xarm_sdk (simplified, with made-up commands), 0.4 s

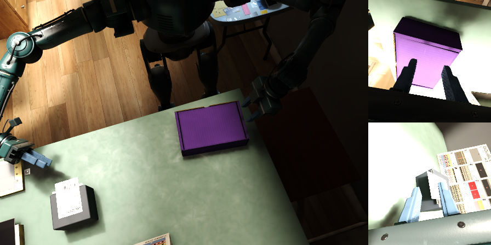R 464 -569 418, 62 72 -32, 45 1 89, 30. L 498 108 447, -2 -42 -91, 100 -6 1, 44. Base. Camera 817 -151 1259, -39 6 -92, 27 96 -6
right.set_servo_cartesian([464.3, -569.2, 417.8, 109.7, -18.5, 132.9])
right.set_gripper_position(232)
left.set_servo_cartesian([498.2, 107.6, 446.5, 179.4, 24.9, 86.1])
left.set_gripper_position(339)
base.move(0.0, 0.0, 0.0)

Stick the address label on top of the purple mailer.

right.set_servo_cartesian([481.1, -561.4, 406.3, 109.0, -18.2, 134.2])
right.set_gripper_position(209)
left.set_servo_cartesian([498.0, 107.6, 446.7, 179.4, 24.9, 86.0])
